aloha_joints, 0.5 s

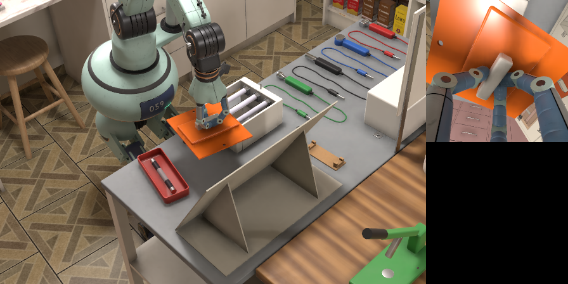R joints 16 15 90 2 65 -3, 464 -139 162, -3 -2 -100, 97 -24 -2, 11, tips 0 -19 146, 6 9 142, -5 9 142. Torso joints 144. Base. Camera 1427 -918 1218, -57 47 -67, 68 73 -7
[0.283, 0.260, 1.569, 0.029, 1.141, -0.051, 0.08, 0.000, -0.019, 0.146, 0.006, 0.009, 0.142, -0.005, 0.009, 0.142, 0.144, 0.000, 0.000, 0.000]

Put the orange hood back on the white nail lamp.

[0.162, 0.164, 1.708, 0.037, 1.106, 0.627, 0.00, 0.000, 0.004, 0.133, -0.010, -0.006, 0.128, 0.010, -0.006, 0.128, 0.144, 0.000, 0.000, 0.000]
